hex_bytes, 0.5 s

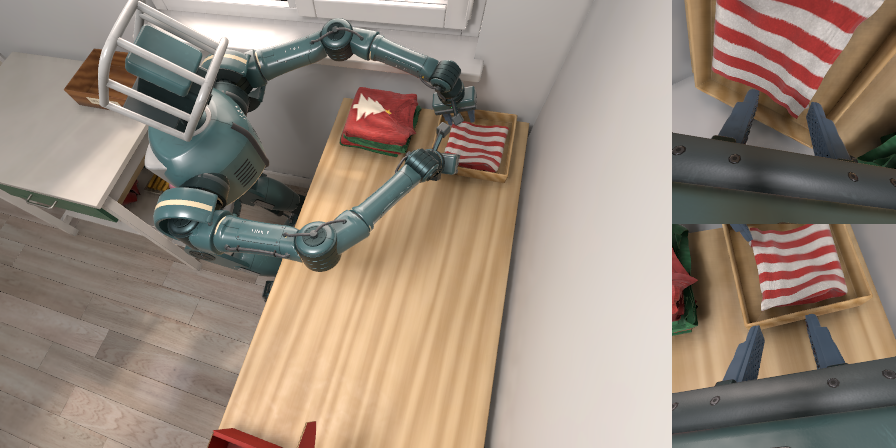R 168 912 610, 39 74 55, 91 -21 -37, 46. L 239 949 773, 33 94 10, -93 31 19, 52. Base. Camera 1045, -13 89 43, 99 14 0

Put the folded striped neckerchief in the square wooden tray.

74C7775427D16EC7DF8338A07C05D57C38578357D2800800800
